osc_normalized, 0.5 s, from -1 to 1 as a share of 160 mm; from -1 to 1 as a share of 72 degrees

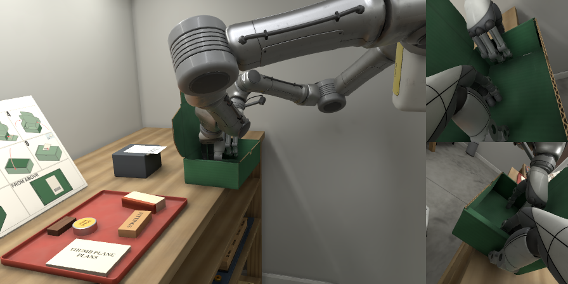R 596 -100 880, 0 2 -100, -10 99 2, 9, tips 18 46 133, 24 71 135, 6 72 133, -11 72 130. L 590 57 868, 0 0 -100, -57 82 0, 43, tips 13 -19 133, 25 -79 134, 6 -78 134, -11 -81 132. Base. Camera 126 950 1226, 45 -85 -26, -89 -46 -4

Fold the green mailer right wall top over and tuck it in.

[0.001, -0.002, -0.018, -0.031, -0.006, 0.006, 1.00, -0.003, 0.011, -0.003, 0.001, -0.006, -0.001, 0.001, -0.023, -0.002, 0.000, 0.000, 0.000, 0.000, -0.002, 0.000, 0.000, 0.000, 0.000, 0.46, 0.000, 0.000, 0.000, 0.000, 0.000, 0.000, 0.000, 0.000, 0.000, 0.000, 0.000, 0.000, 0.000, 0.000, 0.000]
